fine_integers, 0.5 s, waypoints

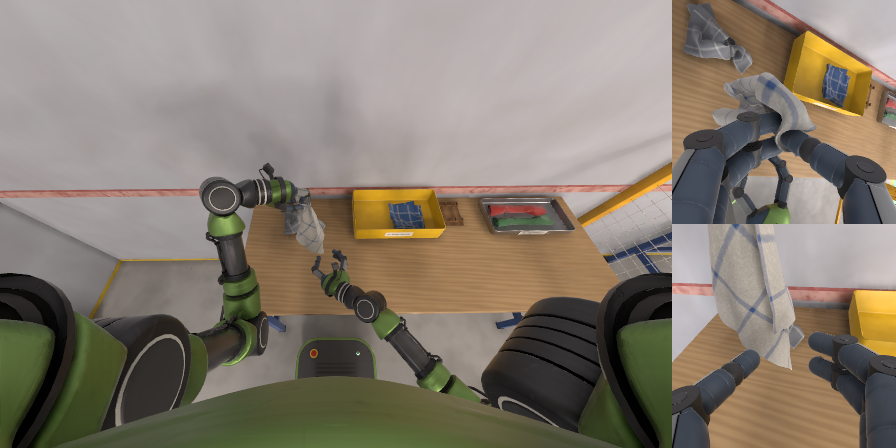R 415 30 252, 89 26 -37, 28 -96 0, 40, tips 0 -29 146, 12 28 146, -12 28 147. L 505 105 452, 42 -34 -84, 16 -89 43, 0, tips 0 5 141, 12 -8 144, -12 -6 144. Base. Head 0 58. Camera 101 0 978, 53 0 -85, 0 -100 0
41493,3028,25209,-24520,-3511,-16674,3981,0,-2881,14575,1151,2819,14648,-1152,2803,14682,50498,10505,45177,26573,3445,5380,0,0,532,14112,1151,-758,14376,-1152,-607,14416,0,0,0,-8,10136

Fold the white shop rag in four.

44815,4498,24164,-23631,-3574,-17476,3711,0,-2743,14575,1152,2746,14649,-1152,2651,14681,50515,10522,45183,26570,3442,5386,0,0,-1417,12925,1151,1030,13484,-1152,1061,13579,-5,10,1,-15,10134
